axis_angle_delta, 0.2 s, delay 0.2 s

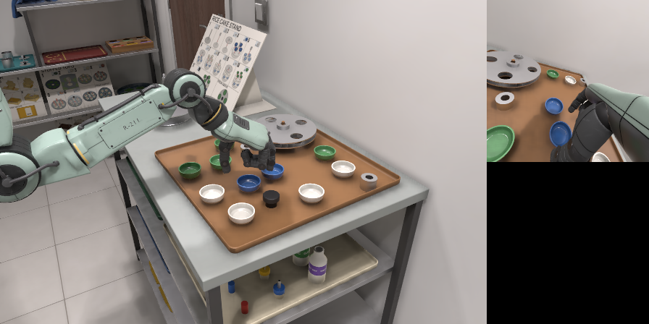R 542 -149 70, 13 13 -98, 72 -69 0, 56, tips 20 4 149, 19 107 150, 8 52 90, -13 48 80. Base. Camera -34 -709 562, 61 61 -51, 69 -72 -3

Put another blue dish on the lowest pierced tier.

position: -0.1 -0.2 -0.4; rotation: -0.63 0.52 -0.58 0.9; gripper: 5.6; index: 0.0 0.0 0.0; middle: 0.0 0.0 0.0; ring: 0.0 0.0 0.0
base: 0.0 0.0 0.0
